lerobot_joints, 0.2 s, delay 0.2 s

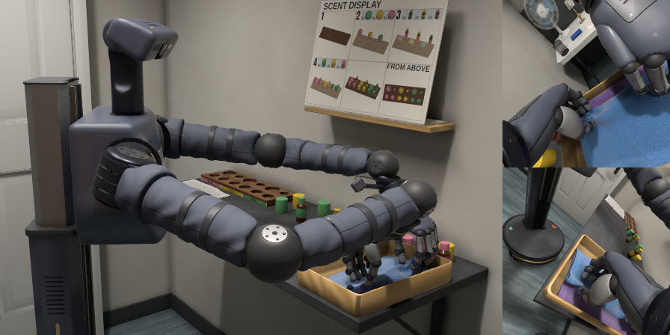R joints 72 39 -62 72 109 -101 -87, 540 -212 852, 0 0 -100, -53 85 0, 20, tips 15 30 125, 21 64 125, 4 65 125, -13 64 122, -28 66 110. L joints 84 -6 -80 40 87 -56 -15, 670 -131 851, 0 0 -100, -53 85 0, 20, tips 15 -29 124, 21 -64 125, 4 -64 125, -13 -65 122, -28 -66 109. Torso joints 571. Base. Camera 221 -1248 1342, 8 97 -24, 100 -8 1
{"right_j1.pos": 71.8, "right_j2.pos": 38.7, "right_j3.pos": -61.8, "right_j4.pos": 71.6, "right_j5.pos": 108.9, "right_j6.pos": -101.2, "right_j7.pos": -87.1, "right_grip.pos": 21, "right_thumb_x.pos": 14.7, "right_thumb_y.pos": 29.6, "right_thumb_z.pos": 124.5, "right_index_x.pos": 20.8, "right_index_y.pos": 64.2, "right_index_z.pos": 125.2, "right_middle_x.pos": 4.0, "right_middle_y.pos": 64.5, "right_middle_z.pos": 125.1, "right_ring_x.pos": -12.6, "right_ring_y.pos": 64.4, "right_ring_z.pos": 122.1, "right_little_x.pos": -27.5, "right_little_y.pos": 66.3, "right_little_z.pos": 109.6, "left_j1.pos": 83.8, "left_j2.pos": -5.7, "left_j3.pos": -80.0, "left_j4.pos": 40.4, "left_j5.pos": 86.9, "left_j6.pos": -56.2, "left_j7.pos": -15.2, "left_grip.pos": 21, "left_thumb_x.pos": 15.2, "left_thumb_y.pos": -29.5, "left_thumb_z.pos": 124.1, "left_index_x.pos": 21.2, "left_index_y.pos": -64.2, "left_index_z.pos": 125.2, "left_middle_x.pos": 4.3, "left_middle_y.pos": -64.2, "left_middle_z.pos": 125.0, "left_ring_x.pos": -12.7, "left_ring_y.pos": -64.6, "left_ring_z.pos": 121.8, "left_little_x.pos": -27.7, "left_little_y.pos": -66.5, "left_little_z.pos": 109.3, "t1.pos": 570.8, "forward.pos": 0.0, "left.pos": 0.0, "turn_left.pos": 0.0}

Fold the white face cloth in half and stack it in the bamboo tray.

{"right_j1.pos": 72.6, "right_j2.pos": 38.6, "right_j3.pos": -61.5, "right_j4.pos": 70.9, "right_j5.pos": 109.1, "right_j6.pos": -102.2, "right_j7.pos": -87.1, "right_grip.pos": 26, "right_thumb_x.pos": 14.8, "right_thumb_y.pos": 27.6, "right_thumb_z.pos": 124.2, "right_index_x.pos": 20.8, "right_index_y.pos": 66.9, "right_index_z.pos": 125.2, "right_middle_x.pos": 4.0, "right_middle_y.pos": 67.0, "right_middle_z.pos": 125.2, "right_ring_x.pos": -12.6, "right_ring_y.pos": 66.2, "right_ring_z.pos": 122.0, "right_little_x.pos": -27.5, "right_little_y.pos": 68.1, "right_little_z.pos": 109.6, "left_j1.pos": 84.6, "left_j2.pos": -6.8, "left_j3.pos": -79.3, "left_j4.pos": 38.7, "left_j5.pos": 87.3, "left_j6.pos": -57.0, "left_j7.pos": -15.9, "left_grip.pos": 26, "left_thumb_x.pos": 15.2, "left_thumb_y.pos": -27.0, "left_thumb_z.pos": 124.2, "left_index_x.pos": 21.3, "left_index_y.pos": -66.9, "left_index_z.pos": 125.2, "left_middle_x.pos": 4.3, "left_middle_y.pos": -66.9, "left_middle_z.pos": 125.0, "left_ring_x.pos": -12.7, "left_ring_y.pos": -66.3, "left_ring_z.pos": 121.8, "left_little_x.pos": -27.7, "left_little_y.pos": -69.1, "left_little_z.pos": 109.3, "t1.pos": 570.8, "forward.pos": 0.0, "left.pos": 0.0, "turn_left.pos": 0.0}
